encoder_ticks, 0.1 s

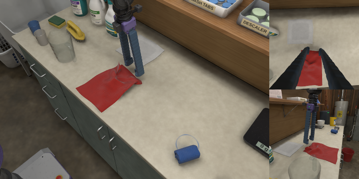R joints 16 48 93 2 31 -7, 819 -213 69, 14 -2 -99, -17 -99 0, 62. Torso joints 312. Camera 277 -747 882, 43 42 -80, 69 -72 -1
2225,2590,3106,2067,2405,1964,62,312

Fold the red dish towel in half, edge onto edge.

2220,2601,3113,2047,2384,1997,62,312
